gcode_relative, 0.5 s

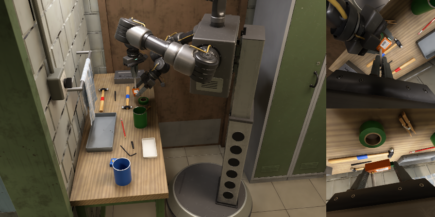R 482 -60 85, 64 36 -68, -49 87 0, 69. L 495 -78 179, 0 -1 -100, 56 83 0, 7. Base. Camera -58 1333 971, 22 -80 -56, -97 -26 -1

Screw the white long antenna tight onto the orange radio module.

T1 G91 G1 X0.0 Y0.0 Z0.0 A0.0 B0.0 C0.0 S59.0
T2 G91 G1 X-0.2 Y0.1 Z0.4 A0.3 B-0.3 C-37.6 S0.5
